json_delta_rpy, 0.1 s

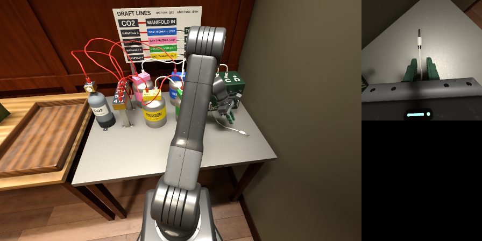R 517 -318 80, -27 -47 -84, -85 52 -2, 20. Base. Head -2 45. Camera -87 -4 697, 71 -3 -71, -4 -100 0

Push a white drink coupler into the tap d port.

{"arm": {"position": {"x": -5.2, "y": -9.0, "z": -9.3}, "rotation": {"roll": -0.2, "pitch": 0.7, "yaw": 0.1}}}
